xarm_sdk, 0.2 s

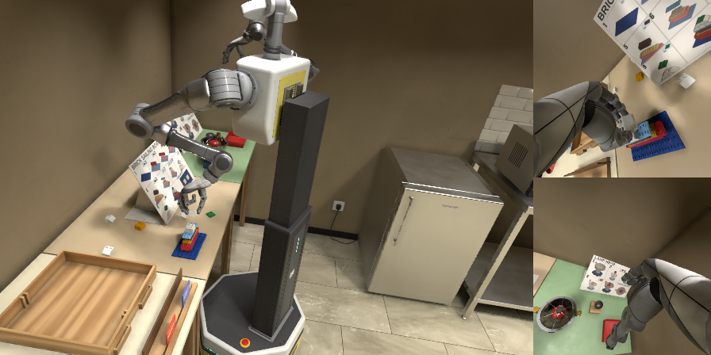R 505 -458 573, 0 0 -100, 100 0 0, 104, tips 9 -10 133, 25 112 135, 7 113 135, -11 113 131. L 195 250 147, -16 23 -96, -83 -56 0, 25, tips 15 -29 134, 25 -70 135, 7 -71 135, -12 -46 60. Base. Camera -535 1144 951, 38 -79 -48, -87 -48 11
right.set_servo_cartesian([504.7, -457.8, 572.6, -179.9, -0.1, 90.0])
right.set_gripper_position(850)
right.move_thumb(8.8, -10.0, 133.1)
right.move_index(24.9, 112.2, 134.9)
right.move_middle(6.5, 112.7, 135.3)
right.move_ring(-11.4, 113.1, 131.3)
left.set_servo_cartesian([194.5, 249.6, 146.5, 179.9, 16.0, -56.0])
left.set_gripper_position(208)
left.move_thumb(15.0, -28.8, 133.6)
left.move_index(25.4, -70.0, 135.3)
left.move_middle(6.7, -71.0, 135.1)
left.move_ring(-11.6, -46.3, 60.2)
base.move(0.0, 0.0, 0.0)

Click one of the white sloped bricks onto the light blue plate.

right.set_servo_cartesian([505.1, -456.9, 572.6, -179.9, 0.0, 90.0])
left.set_servo_cartesian([193.2, 250.2, 124.9, 179.9, 16.1, -62.5])
left.set_gripper_position(86)
left.move_thumb(14.0, -61.9, 120.7)
left.move_index(23.3, -52.0, 129.3)
left.move_middle(6.1, -54.0, 127.5)
